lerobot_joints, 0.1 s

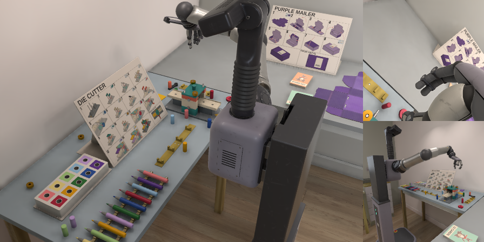R joints 144 67 44 76 -111 -100 88, 460 -524 306, 0 0 -100, -4 -100 0, 34, tips 12 16 104, 19 63 106, 6 62 105, -8 34 56. Torso joints 764. Base. Camera -212 837 1007, 38 -71 -59, -88 -47 0
{"j1.pos": 144.0, "j2.pos": 67.0, "j3.pos": 43.6, "j4.pos": 76.2, "j5.pos": -111.0, "j6.pos": -100.0, "j7.pos": 88.3, "grip.pos": 43, "thumb_x.pos": 12.2, "thumb_y.pos": 15.7, "thumb_z.pos": 104.3, "index_x.pos": 19.5, "index_y.pos": 63.1, "index_z.pos": 105.6, "middle_x.pos": 5.6, "middle_y.pos": 62.4, "middle_z.pos": 105.4, "ring_x.pos": -8.1, "ring_y.pos": 33.9, "ring_z.pos": 55.6, "t1.pos": 764.2, "forward.pos": 0.0, "left.pos": 0.0, "turn_left.pos": 0.0}

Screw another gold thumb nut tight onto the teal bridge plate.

{"j1.pos": 143.8, "j2.pos": 66.8, "j3.pos": 43.6, "j4.pos": 76.1, "j5.pos": -110.9, "j6.pos": -100.0, "j7.pos": 88.4, "grip.pos": 43, "thumb_x.pos": 12.3, "thumb_y.pos": 15.4, "thumb_z.pos": 104.4, "index_x.pos": 19.5, "index_y.pos": 63.1, "index_z.pos": 105.5, "middle_x.pos": 5.8, "middle_y.pos": 62.0, "middle_z.pos": 105.3, "ring_x.pos": -8.0, "ring_y.pos": 33.9, "ring_z.pos": 55.7, "t1.pos": 764.2, "forward.pos": 0.7, "left.pos": 0.4, "turn_left.pos": 0.3}
